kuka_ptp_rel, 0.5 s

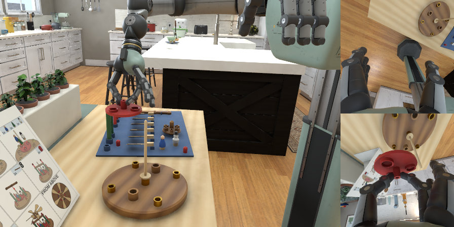R joints 86 43 -91 99 -54 3 -4, 601 -75 263, 22 51 -83, -87 48 7, 10, tips 0 -15 144, 23 78 145, 0 13 146, -23 78 145. L joints 162 47 -139 121 -78 42 -122, 418 300 479, 0 0 -100, 0 -100 0, 126, tips 0 76 145, 23 -74 147, 0 -74 147, -23 -74 147. Torso joints 823. Base. Camera 683 680 493, -26 -90 -34, -96 27 3

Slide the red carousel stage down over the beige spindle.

R: PTP_REL {A1 0.36, A2 -5.70, A3 1.06, A4 -3.17, A5 -0.97, A6 -4.05, A7 6.86}
R: GRIP(0.1)
L: PTP_REL {A1 0.04, A2 0.03, A3 0.01, A4 0.05, A5 -0.01, A6 0.01, A7 0.03}
